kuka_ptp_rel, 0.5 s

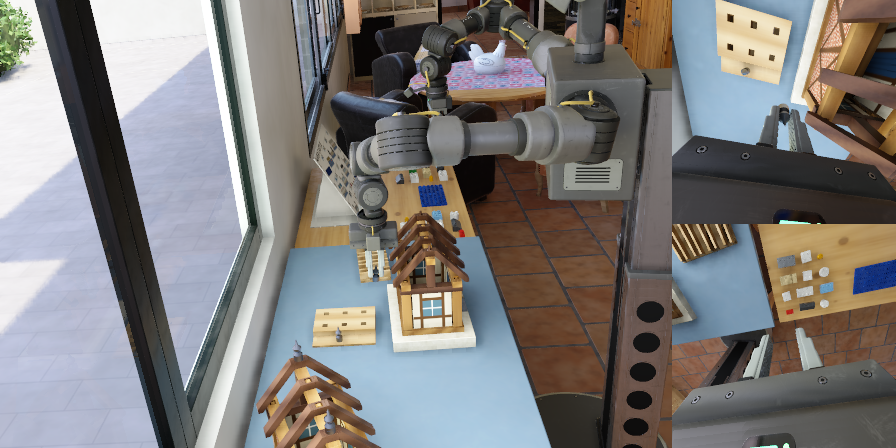R joints 126 56 -126 119 -76 15 -45, 440 -398 336, 0 0 -100, 23 -97 0, 34. L joints 100 31 -119 102 -65 3 81, 522 247 205, 1 0 -100, -98 -19 -1, 14. Torso joints 818. Base. Camera 209 1583 978, 26 -87 -42, -97 -24 -10

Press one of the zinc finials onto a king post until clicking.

R: PTP_REL {A1 0.00, A2 -0.03, A3 0.00, A4 -0.05, A5 -0.01, A6 0.03, A7 -0.02}
L: PTP_REL {A1 10.02, A2 3.86, A3 5.51, A4 20.96, A5 -6.05, A6 4.24, A7 17.25}
L: GRIP(0.4)
